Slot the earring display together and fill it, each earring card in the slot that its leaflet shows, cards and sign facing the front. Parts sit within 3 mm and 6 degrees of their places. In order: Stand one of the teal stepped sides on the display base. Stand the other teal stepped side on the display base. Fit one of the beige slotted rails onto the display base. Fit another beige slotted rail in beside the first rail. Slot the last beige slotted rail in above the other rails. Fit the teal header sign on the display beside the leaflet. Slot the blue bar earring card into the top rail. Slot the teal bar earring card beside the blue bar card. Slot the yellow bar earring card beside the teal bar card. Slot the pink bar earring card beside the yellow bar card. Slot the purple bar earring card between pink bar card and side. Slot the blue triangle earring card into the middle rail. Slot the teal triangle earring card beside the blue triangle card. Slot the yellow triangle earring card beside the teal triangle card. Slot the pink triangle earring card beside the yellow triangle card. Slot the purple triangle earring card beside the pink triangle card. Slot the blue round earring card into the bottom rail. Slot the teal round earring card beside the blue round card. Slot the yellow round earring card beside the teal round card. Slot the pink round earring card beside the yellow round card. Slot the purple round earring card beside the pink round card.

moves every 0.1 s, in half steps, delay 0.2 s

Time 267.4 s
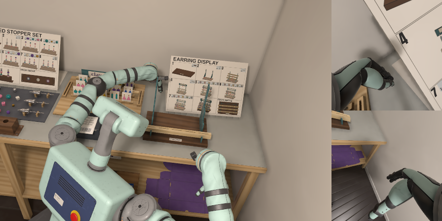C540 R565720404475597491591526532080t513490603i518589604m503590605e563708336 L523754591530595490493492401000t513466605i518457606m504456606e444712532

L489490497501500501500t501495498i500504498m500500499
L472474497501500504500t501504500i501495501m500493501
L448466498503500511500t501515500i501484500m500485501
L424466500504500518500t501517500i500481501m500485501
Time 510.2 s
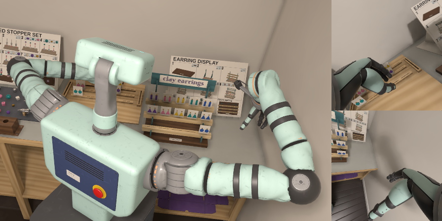C540 R593663434477596487583526550080t513490603i518589604m503590605e599640359 L456727552527596509497510401014t512474605i518447606m503447606e377670495

L409522551501500504500
L409524551503500506500
L408526549
L409528548501498504500
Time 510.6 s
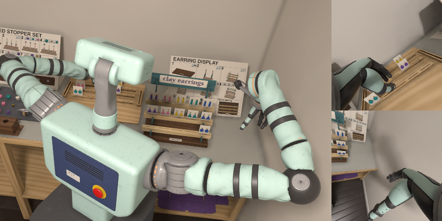C540 R593663434477596487583526550080t513490603i518589604m503590605e599640359 L436732564524597509496511401014t512474605i518447606m503447606e372666490

L412532548
L418536545
L435534534501500501500
L456530521e511512511
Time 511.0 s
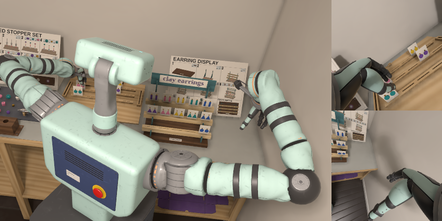C540 R593663434477596487583526550080t513490603i518589604m503590605e599640359 L416740574522597510496511401014t512474605i518447606m503447606e372668490

L476516510
hold
hold
hold
